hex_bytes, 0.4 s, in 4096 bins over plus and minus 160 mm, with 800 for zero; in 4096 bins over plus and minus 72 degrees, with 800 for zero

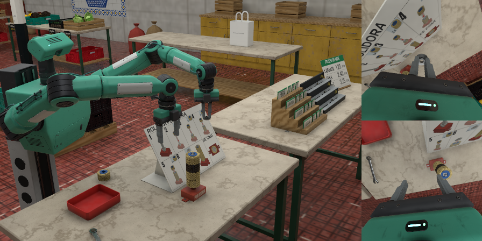R -66 623 1426, 0 100 1, 67 0 74, 80. L 100 652 1722, 0 100 0, 100 0 0, 16. Base. Camera 919, -1 36 93, 100 3 0

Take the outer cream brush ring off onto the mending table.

6B9BCF9A17FE80386E45D809802805800800800FFF800800800
